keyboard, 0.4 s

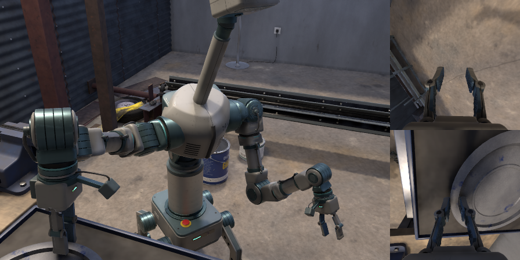R -238 484 456, -4 98 -18, -11 -19 -98, 20. L 490 890 879, 27 89 -37, -54 45 71, 46. Base. Camera 1485, 0 48 88, 100 -1 0

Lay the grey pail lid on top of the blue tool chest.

R> d1 f11 x20
